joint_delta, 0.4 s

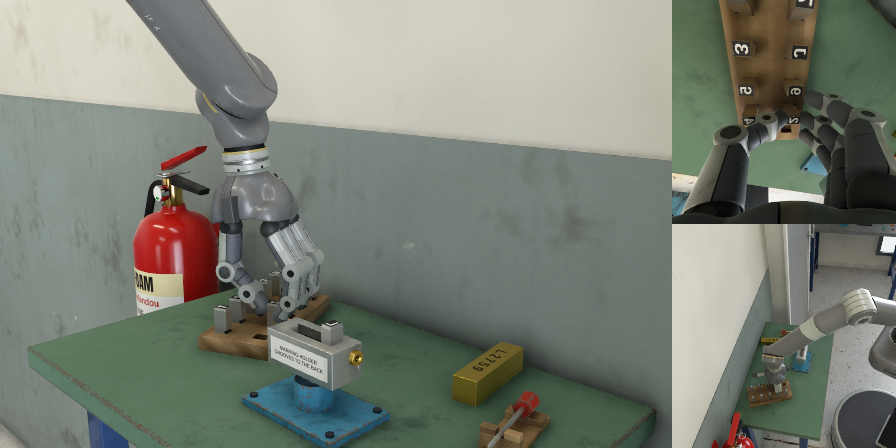R joints -65 50 -23 92 3 49 67, 484 423 56, 9 -8 -99, 73 -67 12, 14, tips 0 -8 174, 30 34 178, 0 30 178, -30 34 178. Torso joints 863. Camera 244 -449 377, 35 91 -23, 93 -37 0

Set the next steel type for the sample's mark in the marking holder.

R497486496504493510498486t500500499i500501501m500492499r500501501
